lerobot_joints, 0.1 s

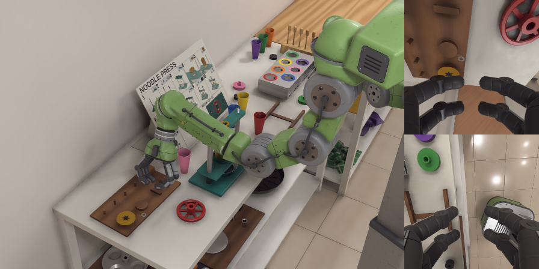R joints 16 -14 67 58 56 -143 -158, 479 -309 151, 0 0 -100, -95 -32 0, 34, tips 18 -25 147, 18 25 147, -18 25 147, -18 -25 147. L joints 20 9 29 68 100 136 126, 465 458 116, -20 41 -89, -91 -42 1, 17, tips 18 17 131, 18 -17 131, -18 -17 131, -18 17 130. Torso joints 781. Base. Camera -518 1063 1216, 61 -49 -62, -62 -79 1
{"right_j1.pos": 15.5, "right_j2.pos": -14.3, "right_j3.pos": 66.7, "right_j4.pos": 58.0, "right_j5.pos": 56.1, "right_j6.pos": -143.1, "right_j7.pos": -157.8, "right_grip.pos": 27, "right_thumb_x.pos": 18.4, "right_thumb_y.pos": -25.1, "right_thumb_z.pos": 146.9, "right_index_x.pos": 18.4, "right_index_y.pos": 25.3, "right_index_z.pos": 146.7, "right_middle_x.pos": -18.4, "right_middle_y.pos": 25.0, "right_middle_z.pos": 146.5, "right_ring_x.pos": -18.4, "right_ring_y.pos": -25.2, "right_ring_z.pos": 146.8, "left_j1.pos": 19.9, "left_j2.pos": 8.6, "left_j3.pos": 29.2, "left_j4.pos": 68.3, "left_j5.pos": 100.3, "left_j6.pos": 136.2, "left_j7.pos": 125.5, "left_grip.pos": 14, "left_thumb_x.pos": 18.2, "left_thumb_y.pos": 16.6, "left_thumb_z.pos": 130.8, "left_index_x.pos": 18.4, "left_index_y.pos": -16.7, "left_index_z.pos": 131.0, "left_middle_x.pos": -18.4, "left_middle_y.pos": -16.9, "left_middle_z.pos": 130.7, "left_ring_x.pos": -18.4, "left_ring_y.pos": 16.5, "left_ring_z.pos": 130.5, "t1.pos": 781.4, "forward.pos": 0.0, "left.pos": 0.0, "turn_left.pos": 0.0}

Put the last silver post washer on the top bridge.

{"right_j1.pos": 15.5, "right_j2.pos": -14.2, "right_j3.pos": 66.7, "right_j4.pos": 57.9, "right_j5.pos": 56.0, "right_j6.pos": -143.1, "right_j7.pos": -157.8, "right_grip.pos": 27, "right_thumb_x.pos": 18.4, "right_thumb_y.pos": -24.8, "right_thumb_z.pos": 146.7, "right_index_x.pos": 18.4, "right_index_y.pos": 25.4, "right_index_z.pos": 146.0, "right_middle_x.pos": -18.4, "right_middle_y.pos": 24.8, "right_middle_z.pos": 146.5, "right_ring_x.pos": -18.4, "right_ring_y.pos": -25.3, "right_ring_z.pos": 146.1, "left_j1.pos": 24.1, "left_j2.pos": 16.4, "left_j3.pos": 18.7, "left_j4.pos": 63.1, "left_j5.pos": 108.8, "left_j6.pos": 124.1, "left_j7.pos": 137.9, "left_grip.pos": 14, "left_thumb_x.pos": 18.2, "left_thumb_y.pos": 16.6, "left_thumb_z.pos": 130.8, "left_index_x.pos": 18.4, "left_index_y.pos": -17.2, "left_index_z.pos": 130.6, "left_middle_x.pos": -18.4, "left_middle_y.pos": -17.2, "left_middle_z.pos": 130.8, "left_ring_x.pos": -18.4, "left_ring_y.pos": 16.8, "left_ring_z.pos": 130.6, "t1.pos": 781.4, "forward.pos": -0.1, "left.pos": 0.2, "turn_left.pos": 0.0}
